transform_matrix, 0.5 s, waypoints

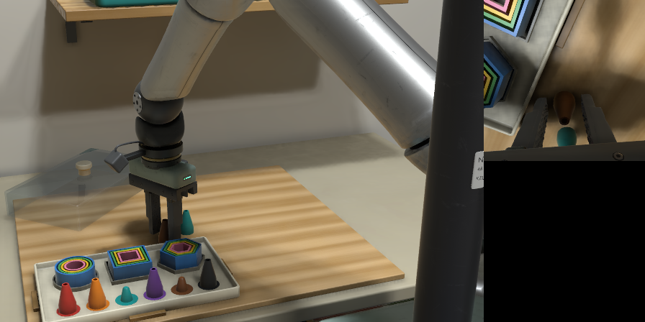R 500 275 33, 0 0 -100, 87 50 0, 35. Base. Camera -519 507 537, 88 -32 -35, -34 -94 0
matrix: -0.501 0.866 0.000 0.500 0.866 0.501 -0.001 0.275 -0.001 0.000 -1.000 0.033; gripper: 0.035
base: 0.000 0.000 0.000

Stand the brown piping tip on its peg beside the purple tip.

matrix: -0.500 0.866 0.001 0.500 0.866 0.500 -0.001 0.275 -0.001 0.000 -1.000 0.025; gripper: 0.018
